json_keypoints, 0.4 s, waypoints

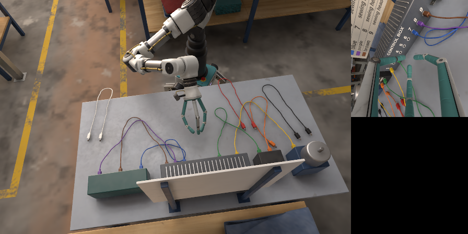R 339 -712 118, 47 -60 -65, -41 50 -76, 28, tips 0 -20 199, 18 10 199, -17 10 199. Base. Camera 506 -1121 1039, -27 40 -87, 88 47 -6
{"arm": {"points": [282.5, -640.3, 195.6, 348.8, -724.1, 136.0, 329.3, -700.2, 99.7], "thumb": [0.0, -20.2, 199.4], "index": [17.6, 10.2, 199.4], "middle": [-17.5, 10.0, 199.4]}, "base": [0.0, 0.0, 0.000]}

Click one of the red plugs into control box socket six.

{"arm": {"points": [375.4, -496.1, 199.6, 445.6, -570.9, 133.0, 423.0, -547.3, 99.3], "index": [17.2, 10.2, 199.5], "middle": [-18.1, 10.5, 199.3]}, "base": [0.1, 0.1, 0.000]}
